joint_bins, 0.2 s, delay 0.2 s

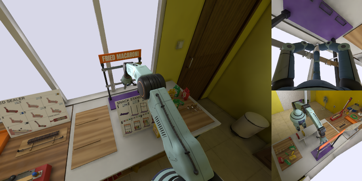R joints 0 58 46 4 52 -94, 766 12 994, 34 6 -94, -4 100 5, 14, tips 0 -15 132, 13 7 133, -13 7 132. Torso joints 318. Base. Camera 48 180 1578, 70 -26 -66, -35 -94 0

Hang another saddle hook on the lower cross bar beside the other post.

134 112 158 115 114 135 24 128 128 128 128 128 128 128 128 128 128 128 128 128
